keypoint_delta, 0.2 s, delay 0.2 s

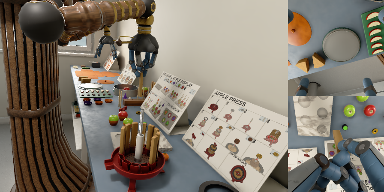R 6 160 914, 4 99 16, 39 -17 91, 0, tips 0 34 119, 18 0 182, 0 19 181, 18 0 147. L -319 192 1823, 0 100 0, 72 0 -69, 195, tips 0 110 179, 110 0 179, 0 -110 179, -110 0 179. Base. Camera 479, 3 28 96, 100 -9 0

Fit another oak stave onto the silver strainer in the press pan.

R490495400497500498497501498t500500500i490507495m508489494r500500499 L500500500500500500500499500 B500500500
